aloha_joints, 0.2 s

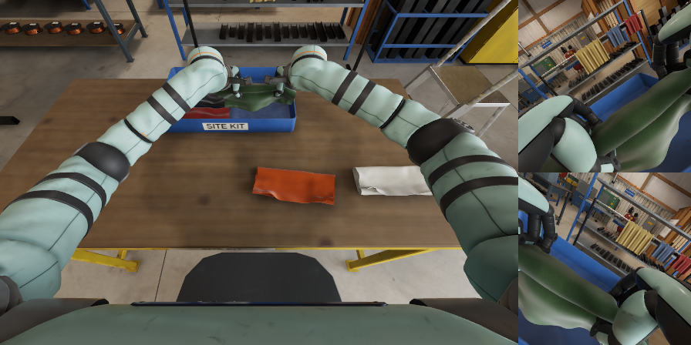R joints 68 33 -54 81 56 -70 85, 640 -47 157, 16 27 -95, 99 -1 16, 0, tips 14 32 90, 15 48 91, 5 38 53. L joints 59 27 -39 82 50 -78 78, 638 57 158, 18 -27 -95, -98 -2 -18, 3, tips 12 -27 92, 15 -48 91, 6 -38 50. Torso joints 305. Base. Head 0 55. Camera 100 2 559, 52 0 -86, 0 -100 0
[1.035, 0.468, -0.681, 1.432, 0.870, -1.358, 1.368, 0.04, 0.012, -0.027, 0.092, 0.015, -0.048, 0.091, 0.006, -0.038, 0.050, 1.182, 0.579, -0.944, 1.405, 0.977, -1.216, 1.492, 0.00, 0.014, 0.032, 0.090, 0.015, 0.048, 0.091, 0.005, 0.038, 0.053, 0.305, 0.000, 0.000, 0.000, 0.000, 0.959]

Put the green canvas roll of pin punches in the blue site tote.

[1.036, 0.469, -0.679, 1.435, 0.873, -1.362, 1.371, 0.01, 0.017, -0.047, 0.080, 0.018, -0.036, 0.083, 0.006, -0.038, 0.052, 1.183, 0.578, -0.945, 1.407, 0.974, -1.219, 1.496, 0.00, 0.017, 0.046, 0.081, 0.018, 0.035, 0.083, 0.006, 0.038, 0.054, 0.305, 0.000, 0.000, 0.000, 0.000, 0.959]
